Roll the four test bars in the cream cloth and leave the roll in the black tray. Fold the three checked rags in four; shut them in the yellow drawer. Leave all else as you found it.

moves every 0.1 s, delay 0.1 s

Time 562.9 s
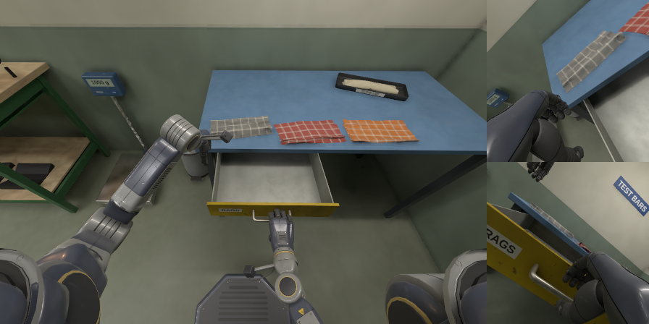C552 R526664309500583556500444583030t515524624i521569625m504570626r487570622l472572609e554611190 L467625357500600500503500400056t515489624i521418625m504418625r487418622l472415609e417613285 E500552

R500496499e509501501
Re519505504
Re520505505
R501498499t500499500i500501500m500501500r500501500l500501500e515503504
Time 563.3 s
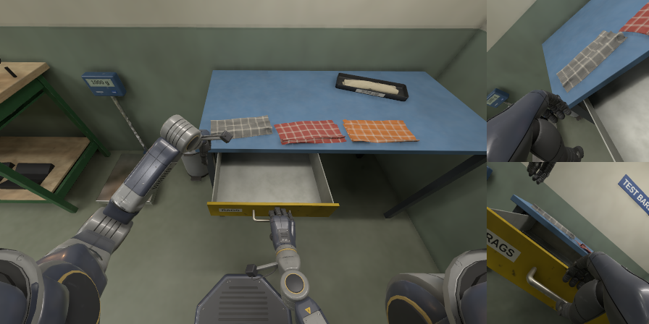C552 R527662309500584554498446584031t515524624i521570625m504570626r487570622l472572609e555611190 L467625357500600500503500400056t515489624i521418625m504418625r487418622l472415609e417613285 E500552

R502491499498499500500e499497497
R502483499495497500500t500497500i500502500m500502500r500502500l500502500e491494493
R502477499495496500500i500502500e501496497
R502478499496496500500e519501503
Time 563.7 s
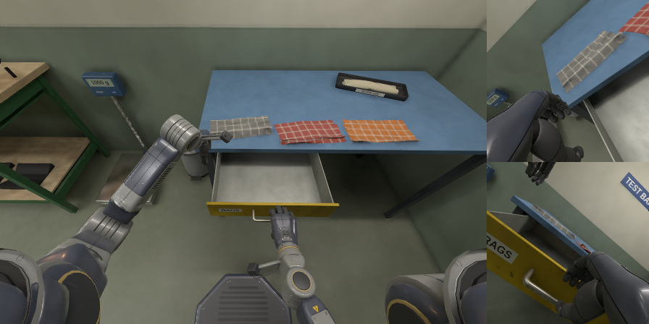C552 R527658309498586551497449586033t514523624i521571625m504571626r487572622l472573609e557610189 L467625357500600500503500400056t515489624i521418625m504418625r487418622l472415609e417613285 E500552

R501488499
R500497499499499500500
hold
hold
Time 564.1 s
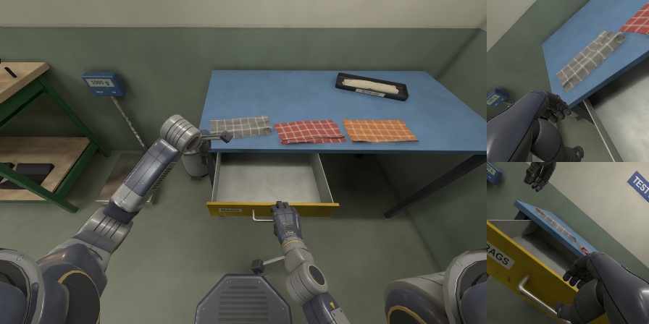C552 R527652309496588547493453588036t514521624i521572625m504572626r487573622l472574609e562610190 L467625357500600500503500400056t515489624i521418625m504418625r487418622l472415609e417613285 E500552

R501496500499499500500i500501500m500501500r500501500l500501500 L499499501500506500500t500499500m500501500l500501500
R502492501498498500500t501498500m500502500r500502500l500502500 L500499504500512500500m500501500r500501500
R502490501498498500500i500501500 L500499506500514500500t500494500i500503500l500501500
R502491501499498500500i500502500m500502500r500502500l500502500 L500499506500514500500t500498500i500502500m500502500r500502500l500501500
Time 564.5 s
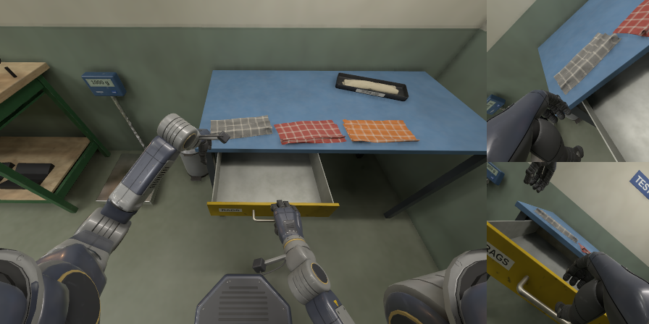C552 R528651309496589546492454589037t515521624i521573625m504573626r487574622l472575609e566611192 L467625358500600500494500400055t515488624i521418625m504418625r487418622l472416609e416613285 E500552

R502490501499497499500t500499500 L499498506500514500500t500495500i500503500l500501500
R501490500498497499500t500498500i500502500m500502500l500502500 L499498505501514499500t500501500i500501500m500500501r500502500l500502500
R501490500498497500500r500501500 L499499505501514499500t500501500m500501500
R502491501498497500500i500501500r500502500 L499499505500514500500t500500499
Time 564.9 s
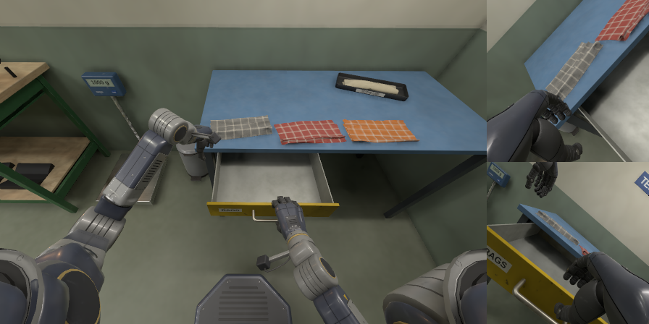C552 R528647310495590543488457589041t515519624i521575625m504575626r487575622l472577609e573612195 L467625361500600500472500404049t515484625i521421625m504420625r487420622l472418609e414611285 E500552

R502491501t500499500r500501500 L499498506500514500500t500499500i500501500m500502500l500501500
R501491501499498500500 L500499505500513500500t500499500m500501500
R501494500 L500499502500508500500t500501500e495494503
Lt500501500
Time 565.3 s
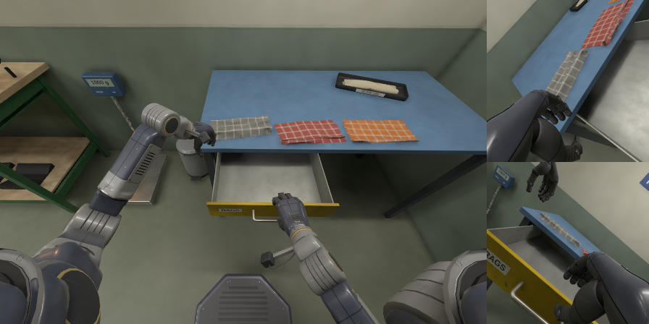C552 R529643310493591540485459590043t515518624i521576625m504576626r487577622l472578609e577613199 L466625363500600500453500412048t515484624i521422625m504421626r487420622l472419609e412609286 E500552

hold
hold
L500500499
hold
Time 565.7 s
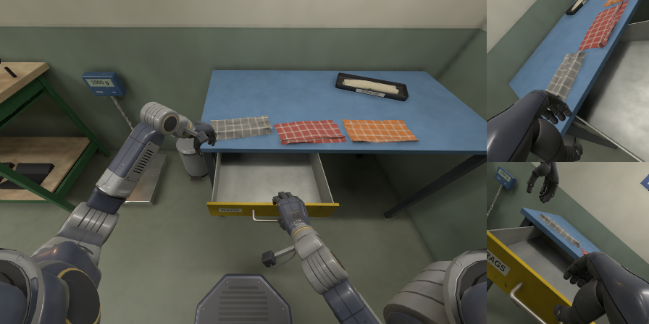C552 R529642310493591540484459590043t515518624i521576625m504576626r487577622l472578609e578613199 L466624364500600500451500413049t515485624i521422625m504421625r487420622l472419609e411608286 E500552

R500500499 L500501499
hold
hold
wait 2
R498500500499500501500
